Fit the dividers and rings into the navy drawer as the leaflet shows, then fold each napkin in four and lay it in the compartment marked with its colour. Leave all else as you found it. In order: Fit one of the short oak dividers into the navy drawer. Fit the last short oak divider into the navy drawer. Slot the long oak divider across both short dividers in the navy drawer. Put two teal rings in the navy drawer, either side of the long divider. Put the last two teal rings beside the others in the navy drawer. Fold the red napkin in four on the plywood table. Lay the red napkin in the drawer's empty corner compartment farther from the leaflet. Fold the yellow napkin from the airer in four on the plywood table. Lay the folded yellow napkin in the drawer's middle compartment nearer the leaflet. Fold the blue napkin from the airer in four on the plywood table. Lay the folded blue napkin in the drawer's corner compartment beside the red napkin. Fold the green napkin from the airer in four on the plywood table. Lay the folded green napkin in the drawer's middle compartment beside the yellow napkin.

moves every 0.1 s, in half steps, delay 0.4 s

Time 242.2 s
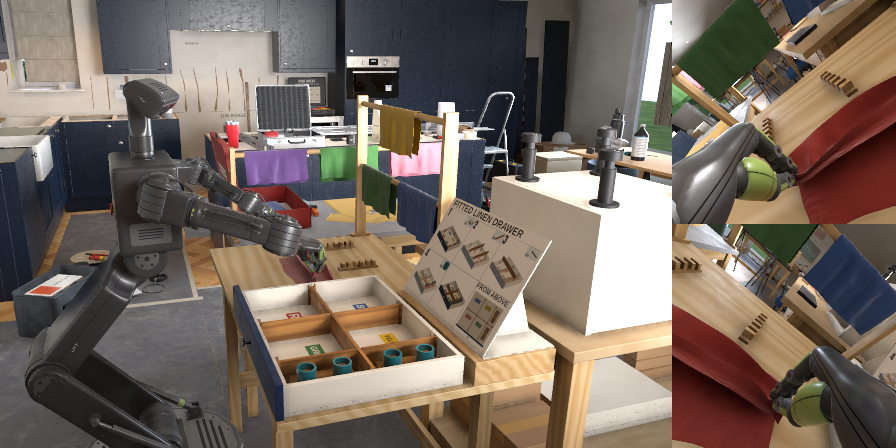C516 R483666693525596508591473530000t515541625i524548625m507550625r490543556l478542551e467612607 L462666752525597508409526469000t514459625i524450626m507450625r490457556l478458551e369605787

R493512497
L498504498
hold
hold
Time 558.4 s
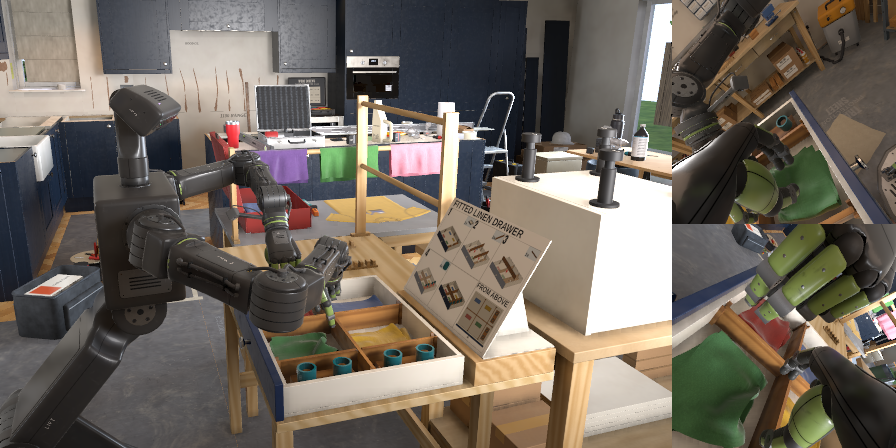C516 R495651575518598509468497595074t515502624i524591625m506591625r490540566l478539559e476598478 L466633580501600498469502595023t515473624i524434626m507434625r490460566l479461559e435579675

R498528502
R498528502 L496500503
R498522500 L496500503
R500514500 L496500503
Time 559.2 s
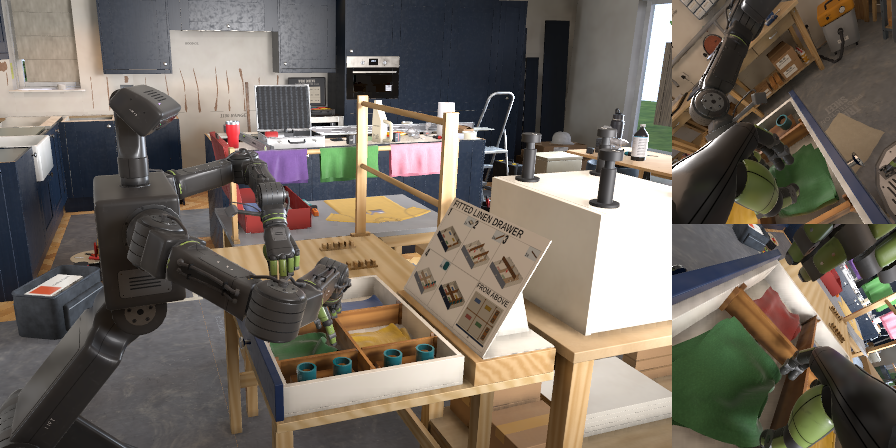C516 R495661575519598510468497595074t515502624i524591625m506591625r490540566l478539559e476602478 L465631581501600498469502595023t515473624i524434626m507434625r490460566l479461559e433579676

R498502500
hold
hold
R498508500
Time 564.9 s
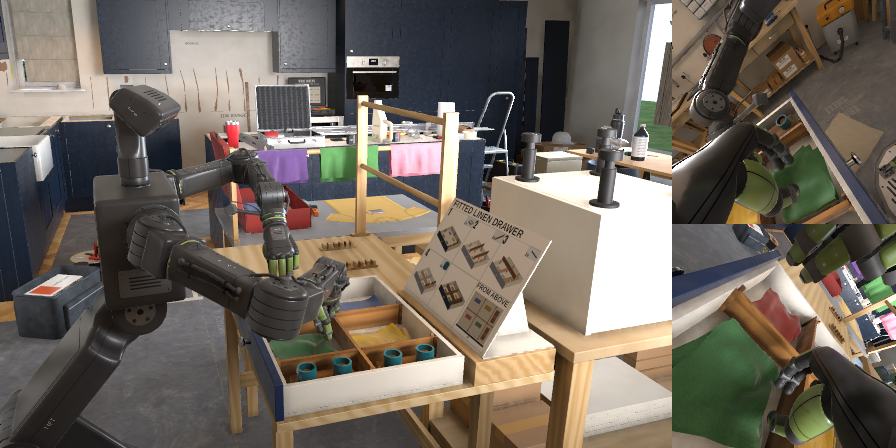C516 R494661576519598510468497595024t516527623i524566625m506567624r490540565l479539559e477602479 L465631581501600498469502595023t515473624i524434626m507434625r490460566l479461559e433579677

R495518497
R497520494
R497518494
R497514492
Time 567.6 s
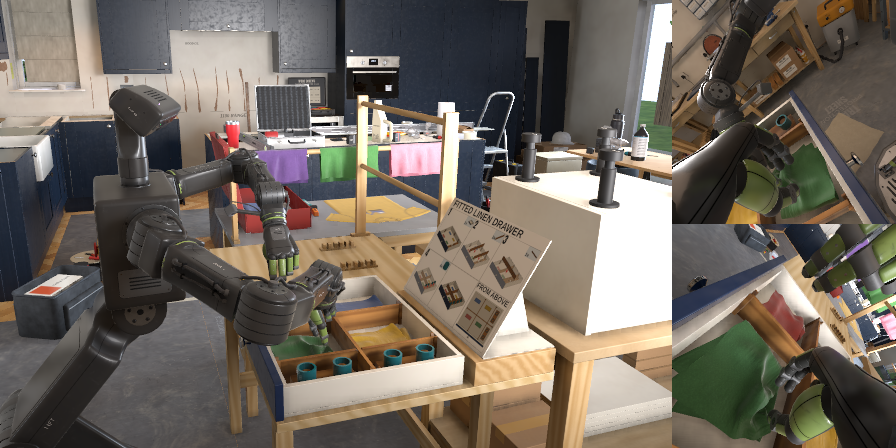C516 R492656570519598510468497595030t515524624i524569626m506570625r490540566l479539560e472600473 L465631581501600498469502595023t515473624i524434626m507434625r490460566l479461559e433579677

hold
hold
hold
R502514500500496500500t500495501i500505500m500505501e502498502
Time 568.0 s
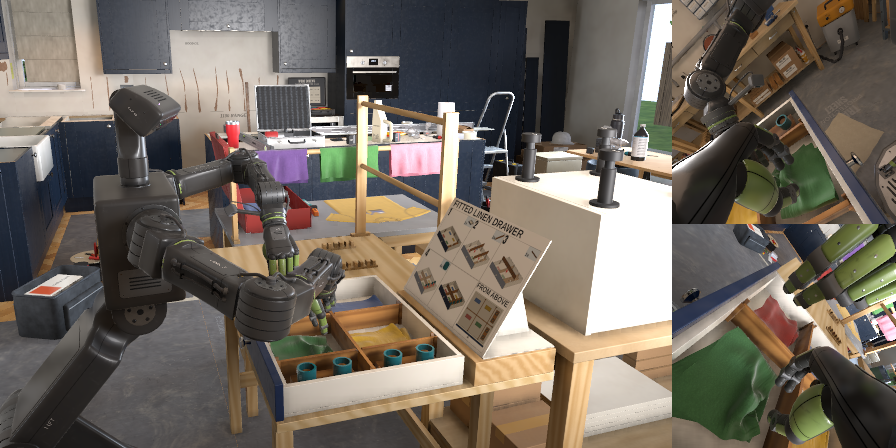C516 R492652571519598510468497595030t515524624i524569626m506570625r490540566l479539560e472599473 L465631581501600498469502595023t515473624i524434626m507434625r490460566l479461559e433579677

R506524497502492500500e503500504
R509534495504488501500t500496500m500504500
R511542492504484501500
R511548494502486502500
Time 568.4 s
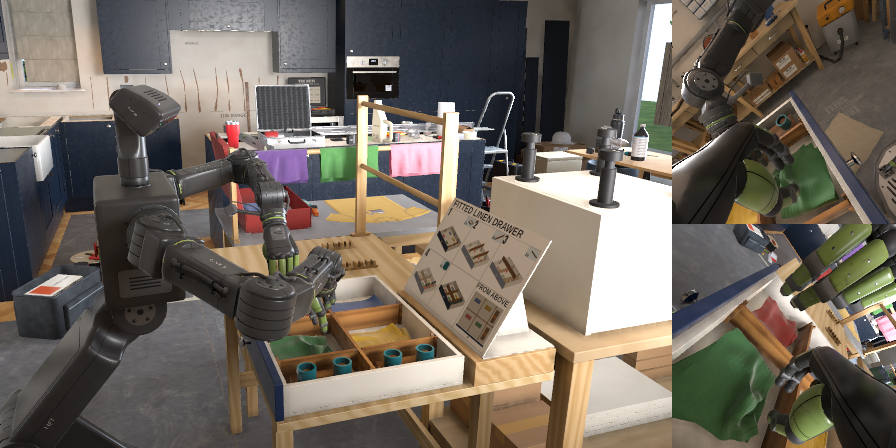C516 R492654571518598510466497594035t515522624i524572626m506572625r490540566l479539560e473598473 L465631581501600498469502595023t515473624i524434626m507434625r490460566l479461559e433579677

R508548497502490500500
R502544498502494500500
R498536500
R498526500
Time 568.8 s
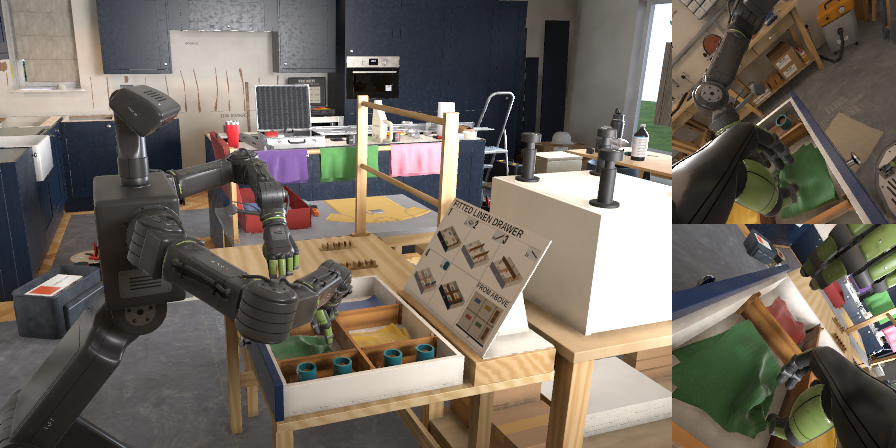C516 R494661570516598514458494590040t515520624i524574626m506574625r490540566l479539560e473601474 L465631581501600498469502595023t515473624i524434626m507434625r490460566l479461559e433579677

R496518501
R498510500
hold
hold
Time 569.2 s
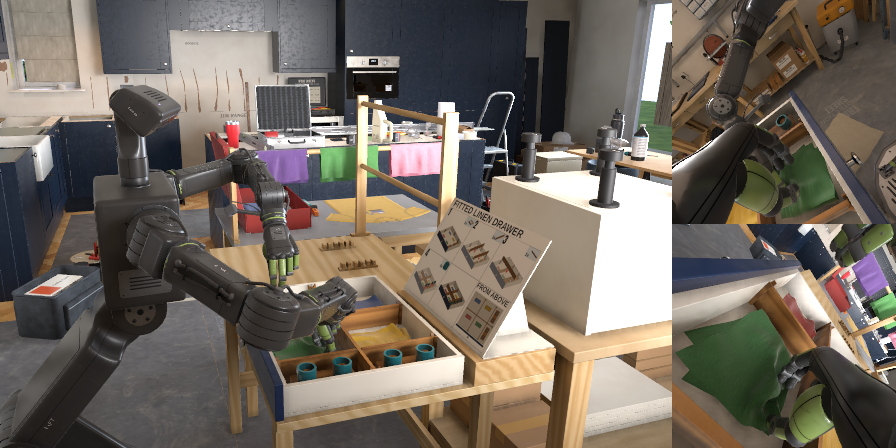C516 R495669569516598515455493589040t515520624i524574626m506574625r490540566l479539560e473605475 L465631581501600498469502595023t515473624i524434626m507434625r490460566l479461559e433579677

R497502505498502500500t500494500i500505500m500505500
R497502510498506500500t500479500i500517500m500517500
R496502515500506498500t501467498i500525500m500526500
R496500513500506498500t501468496
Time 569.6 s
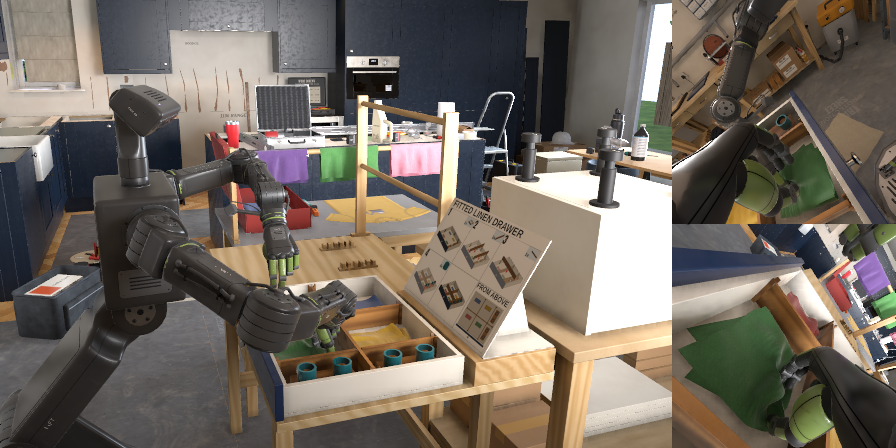C516 R495670569516598515455493589040t515520624i524574626m506574625r490540566l479539560e473605476 L465631581501600498469502595023t515473624i524434626m507434625r490460566l479461559e433579677

R496500513500508498500t501478495i500510499
R498500512498508500500t500499500
R498502512498508500500t499508503
R498502512t499510503
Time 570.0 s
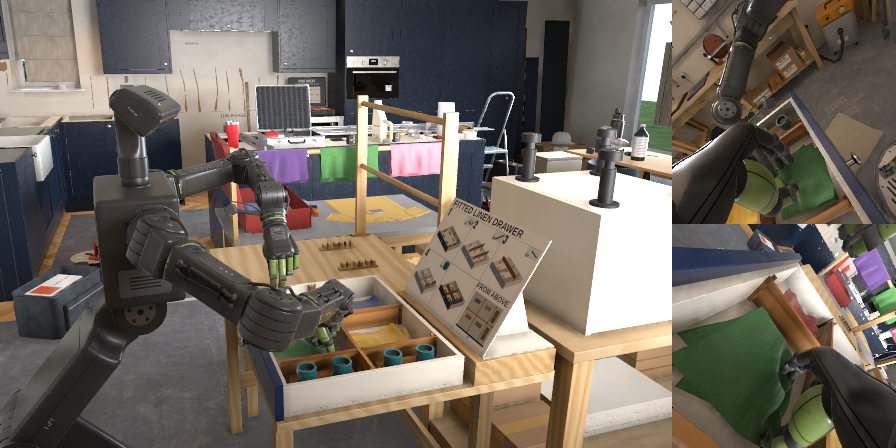C516 R494670572517598514459494591094t515489623i524598626m506599625r490540566l479539560e474605477 L465631581501600498469502595023t515473624i524434626m507434625r490460566l479461559e433579677

R495502511500506498500
R497500510500506498500i500498500m500498500
R497500508500504500500t500505502i500496501m500495501r500500499l500500499
R497502507498504500500t500507502i500495501m500494500r500500497l501500497
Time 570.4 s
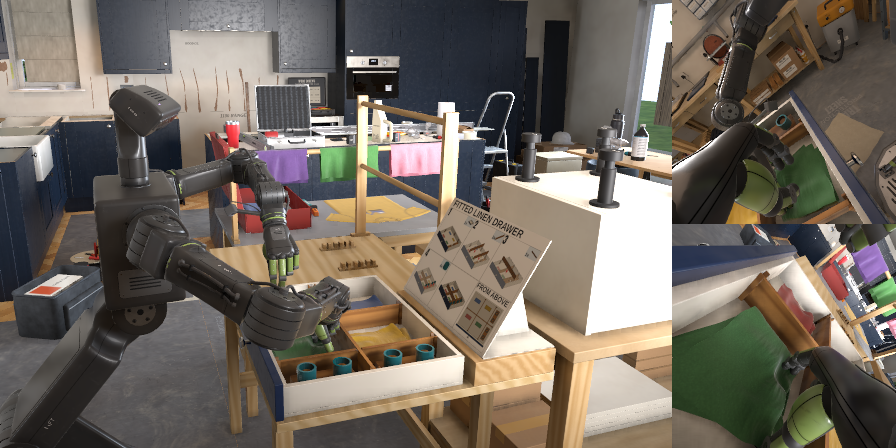C516 R494670574518598512464495593096t515489623i524601625m506601625r490540566l479539560e475605478 L465631581501600498469502595023t515473624i524434626m507434625r490460566l479461559e433579677

Rt500505501m500496500
Rt500501500i500499500m500499500r500500497l501500497
Rt500498499r500501497l500501498
Ri500500499r500501498
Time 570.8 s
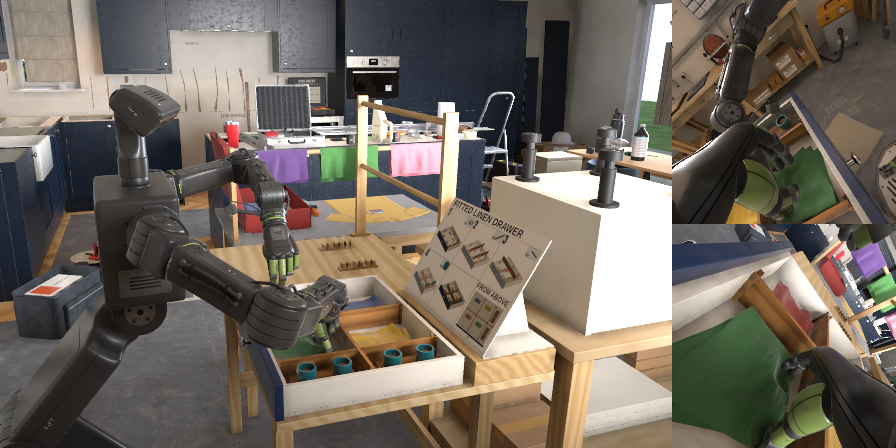C516 R494670576518598511468496595086t515496625i524597626m506597626r490540565l479539558e476606479 L465631581501600498469502595023t515473624i524434626m507434625r490460566l479461559e433579677

Rt500498500r500501500l500501500
Rr500500501l500500502
Rm500499500r500500502
hold
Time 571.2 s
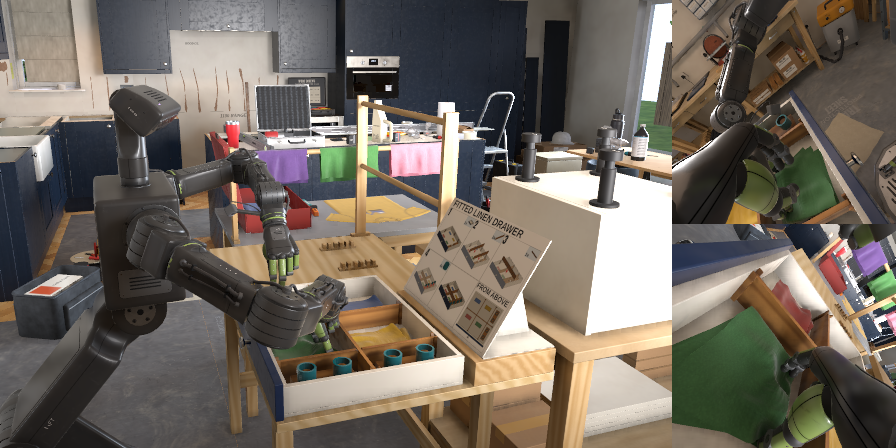C516 R494670576518598510468496595085t515496625i524596626m506596626r490541561l479540555e476606479 L465631581501600498469502595023t515473624i524434626m507434625r490460566l479461559e433579677

R498496500r500500502l500499501
R498486500
R498476500e501482496
R498466500l501500501
R496458499t500497499i500506500m500506500r500500502l501500502
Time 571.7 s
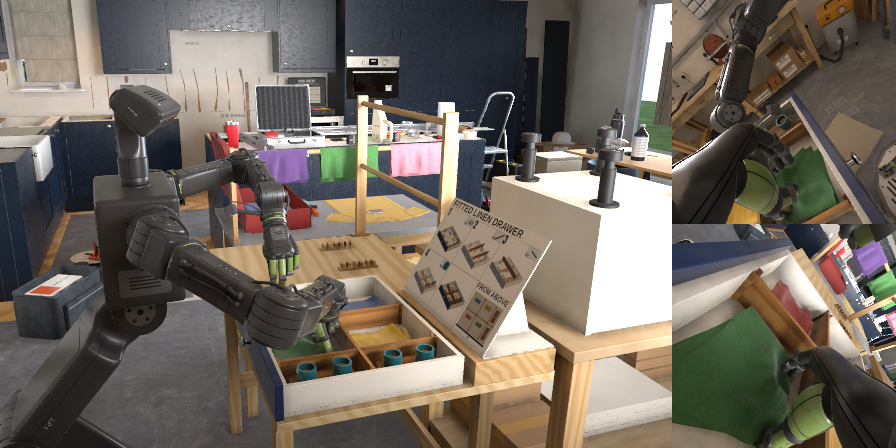C516 R494670576518598510468496595086t515495625i524595625m506595626r490541563l478540557e476605479 L465631581501600498469502595023t515473624i524434626m507434625r490460566l479461559e433579677

R493452497
R492450497l500500501
R492456497498500500500
R493464497
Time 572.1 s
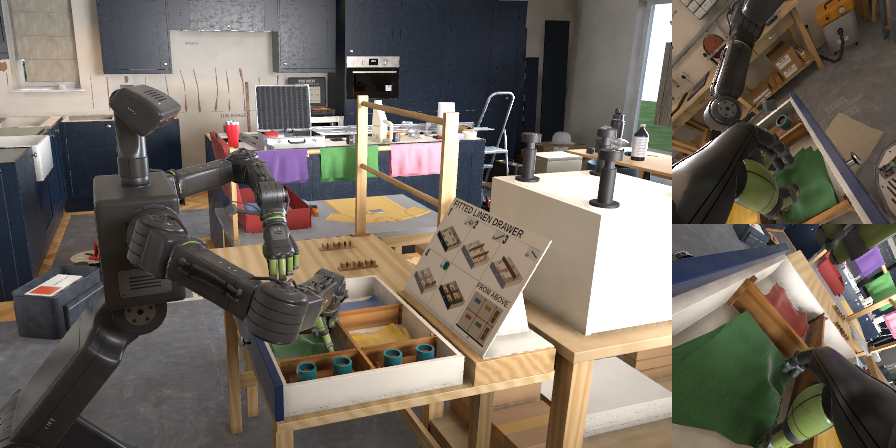C516 R494664576519598510468496595086t515495625i524596625m506595626r490541564l479539558e476602478 L465631581501600498469502595023t515473624i524434626m507434625r490460566l479461559e433579677

R496476499
R496486499
hold
R498498500
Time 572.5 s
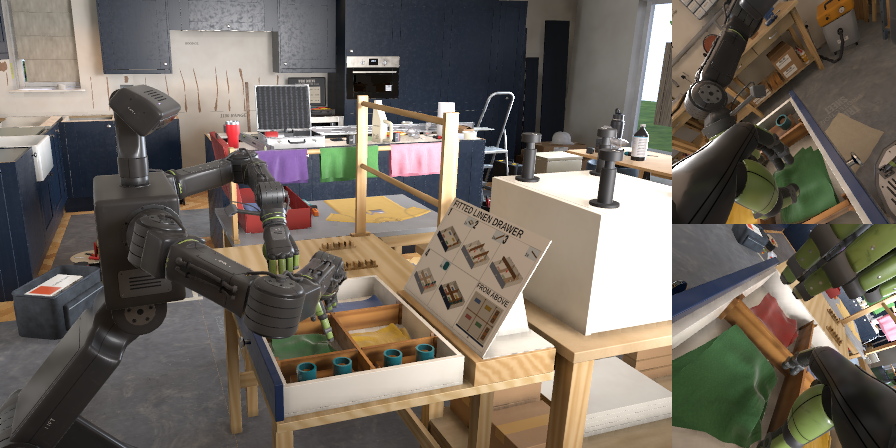C516 R493654575519598510468497595094t514492624i524602625m506601626r490541566l479539560e475599476 L465631581501600498469502595023t515473624i524434626m507434625r490460566l479461559e433579677

hold
hold
L495498511t500511500i500488500m500489500
L491494521t500523500i500477500m500478500
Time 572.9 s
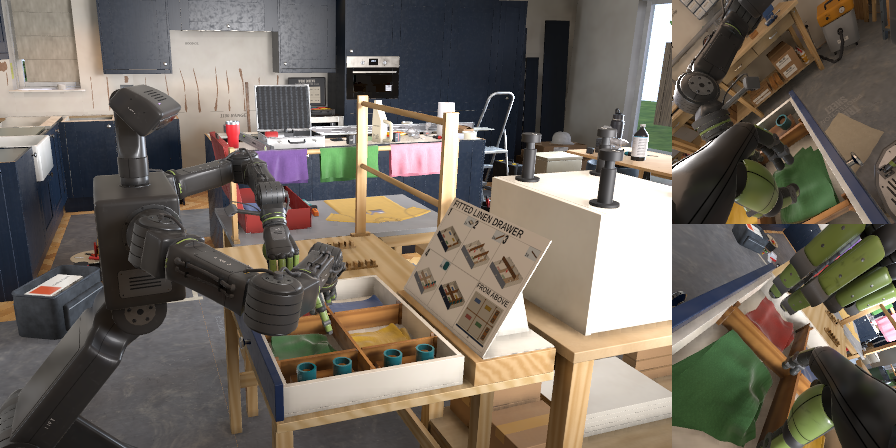C516 R492651575519598509468497595094t514492624i524602625m506601626r490541566l479539560e475598476 L465631581501600498469502595023t515473624i524434626m507434625r490460566l479461559e433579677

L487490534t500533500i500467500m500473501
R498502500 L484488543t501527499i499474499m500471500
L481486551t500518497
L478482560t500508498i500493498e450490544
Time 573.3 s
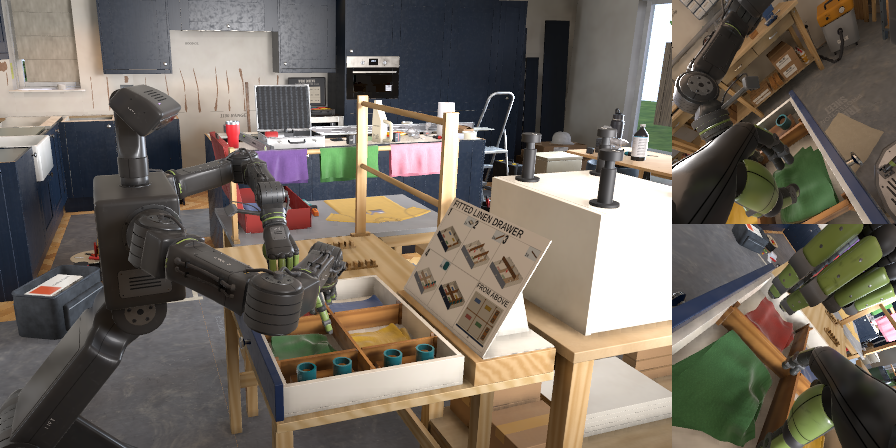C516 R492651575519598509468497595094t514492624i524602625m506601626r490541566l479539560e475598476 L464630583501600498469502595044t515483625i524423626m507423625r490460566l479461559e432579679

L478478572
L481474581
L484472589
L489472592
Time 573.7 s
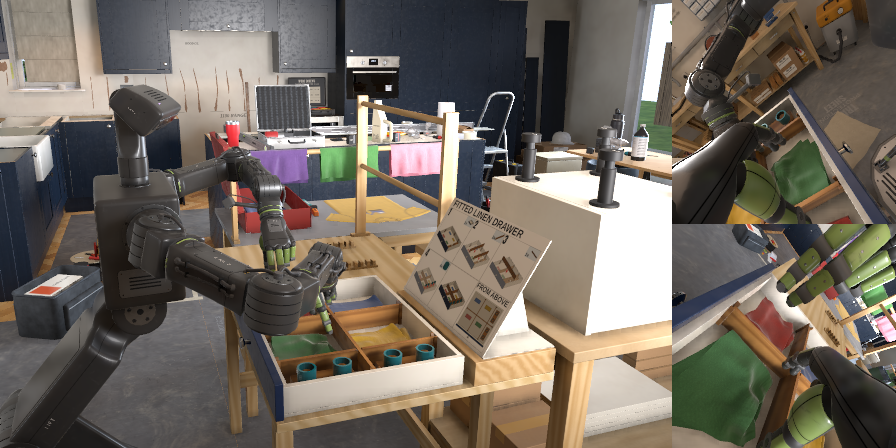C516 R492651575518598509468497595094t514492624i524602625m506601626r490541566l479539560e475598476 L461628592501600498469502595096t515510624i523397625m507395626r490460566l479461559e423578687

L492472588
L493474580e441502527
L493478568e450494519
L496482555
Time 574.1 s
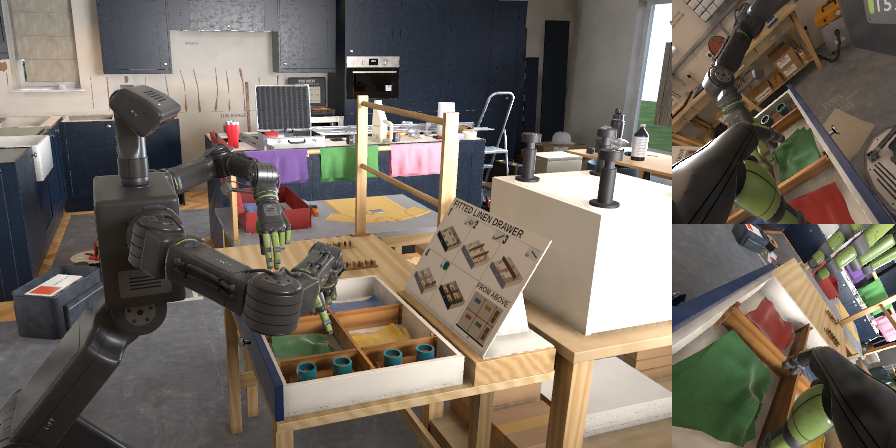C516 R492651575519598509468497595094t514492624i524602625m506601626r490541566l479539560e475598476 L457622610501600498469502595096t515512623i524394624m507394626r490460566l479461559e407579698

L496488543
L497490535
L497494525
L499496518
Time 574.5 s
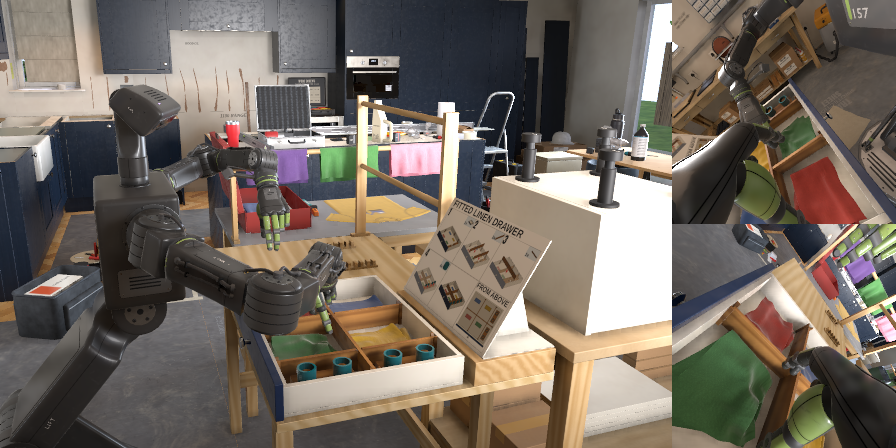C516 R492651575519598509468497595094t514492624i524602625m506601626r490541566l479539560e475598476 L456616626501600498469502595096t515512623i524394624m507394626r490460566l479461559e396580702

L497498510
hold
hold
hold
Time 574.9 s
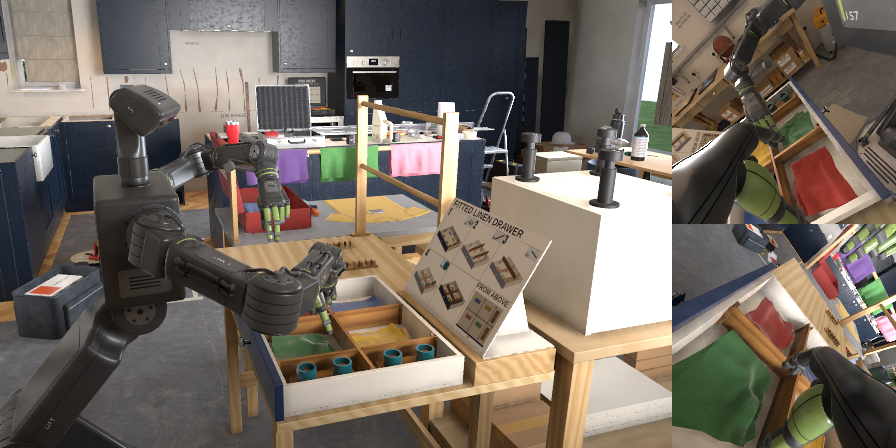C516 R492651575519598509468497595094t514492624i524602625m506601626r490541566l479539560e475598476 L455614633500600498469502595096t515512623i524394624m507394626r490460566l479461559e392580703

hold
L500502498
hold
L500502498
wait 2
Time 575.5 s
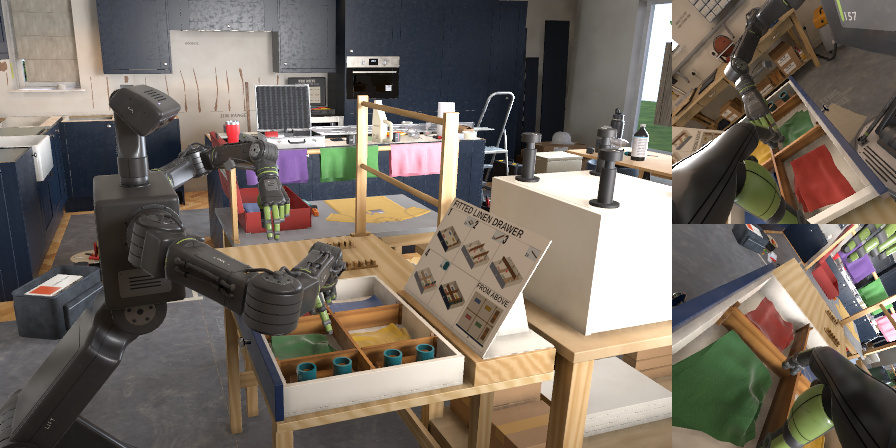C516 R492651575519598509468497595094t514492624i524602625m506601626r490541566l479539560e475598476 L455614634500600499469501595096t515512623i524394624m507394626r490460566l479461559e392580703

R489504495505500503500
R478506489507500509500
R469508484512500512500
R463510481514498516500
R456514478517498518500
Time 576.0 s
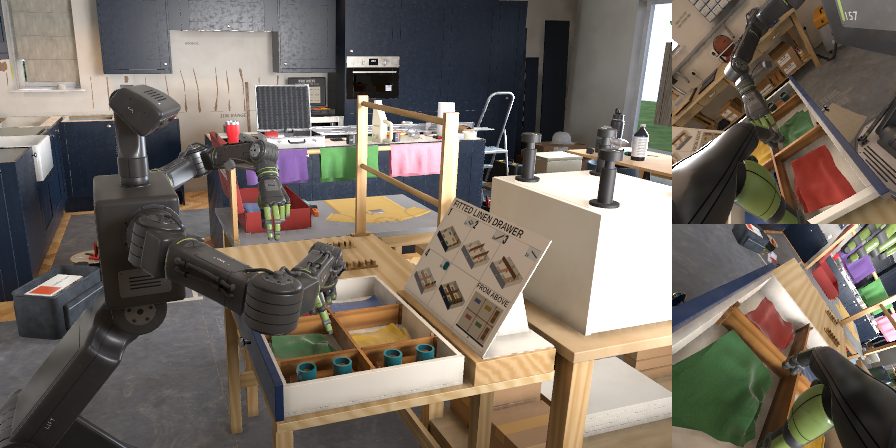C516 R492651575518598510468497595094t514492624i524602625m506601626r490541566l479539560e475598475 L456614634500600499469501595096t515512623i524394624m507394626r490460566l479461559e392580703

R454516478517498518500
R459526480512498514500
R463536483507498509500
R470544488
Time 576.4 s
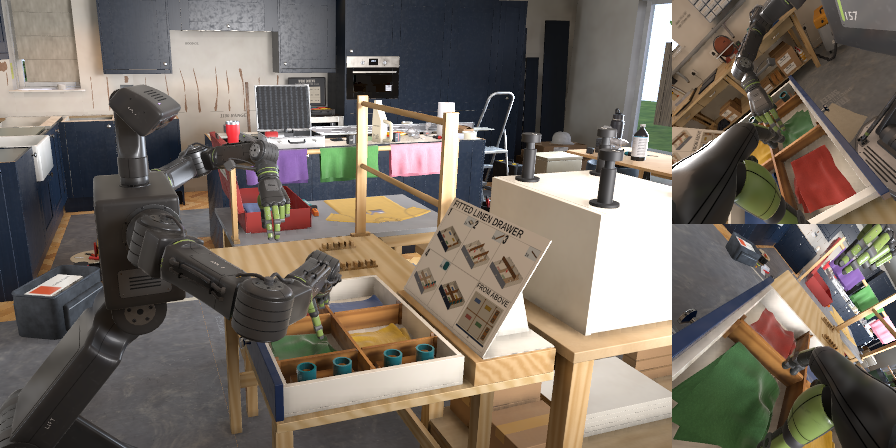C516 R485653571508598519468485594094t514492624i524601625m506601626r490541566l479539560e469599469 L456614634500600499469501595096t515512623i524394624m507394626r490460566l479461559e392580703

R479548491 L500502500
R487542494
R493534497
R498524500
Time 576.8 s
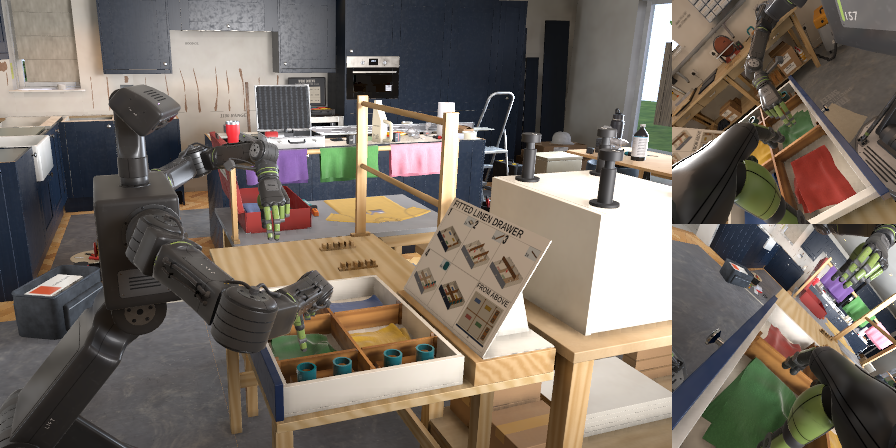C516 R476658568499596527469474592094t514492624i524601625m506601626r490541566l479539560e464601465 L455614634500600499469501595096t515512623i524394624m507394626r490460566l479461559e392580703

R500516500
R500508500
hold
Rt501500500
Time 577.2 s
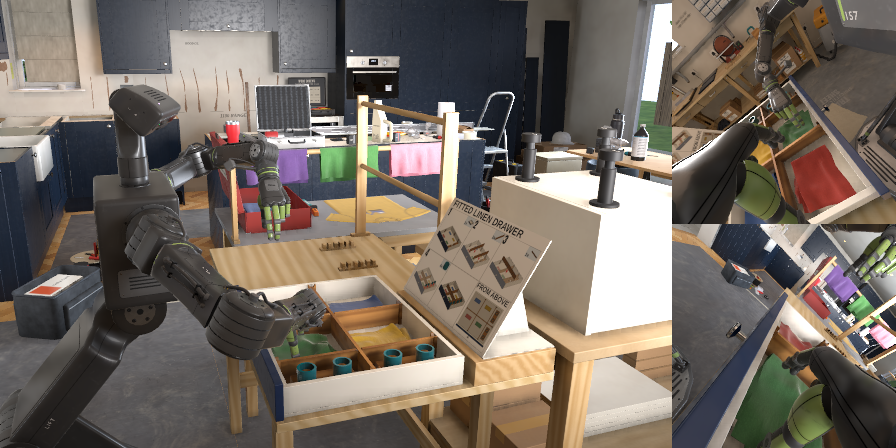C516 R474666567499596527469474592094t514492624i524601625m506601626r490541566l479539560e463603465 L456614634500600499469501595096t515512623i524394624m507394626r490460566l479461559e392580703

hold
hold
hold
hold
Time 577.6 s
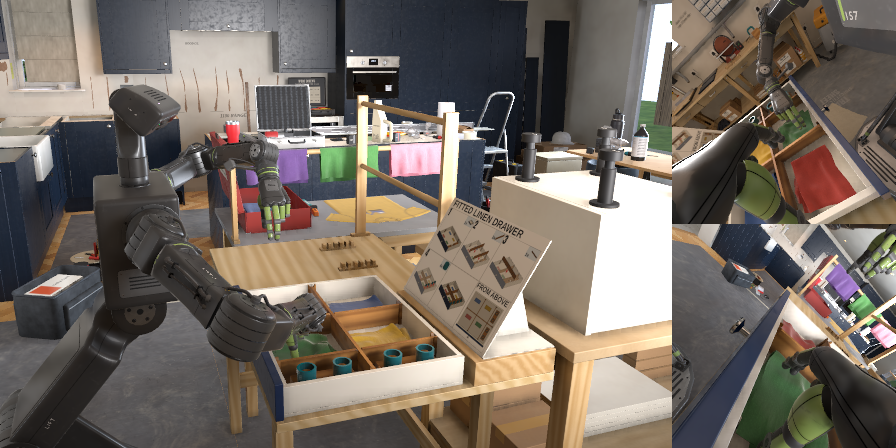C516 R474667567499596526469475592094t515492624i524601625m506601626r490541566l479539560e464604466 L456614634500600499469501595096t515512623i524394624m507394626r490460566l479461559e392580703

R500502498
Rt500501501
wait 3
R494502501
R490502501
R488502500t501500500e500494498
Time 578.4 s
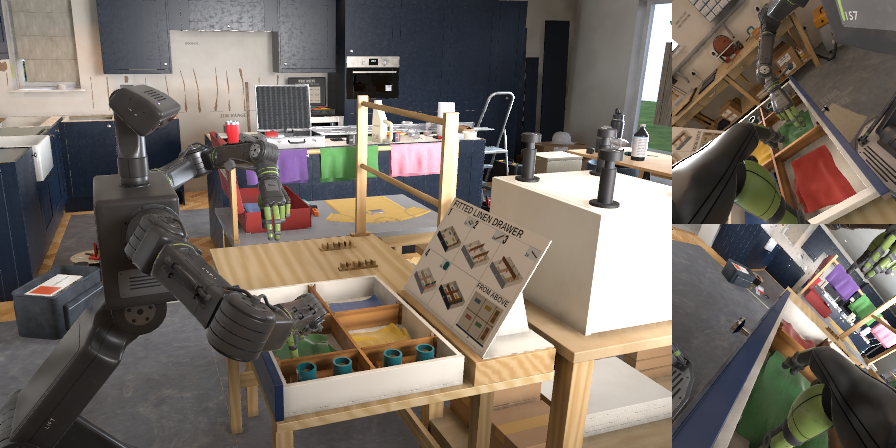C516 R474667567499596526469475592093t515493625i524601625m506601626r490541566l479539560e463603465 L456614634500600499469501595096t515512623i524394624m507394626r490460566l479461559e392580703

R488502498e500492498
R488502500t501499500
R488502500
R488502500
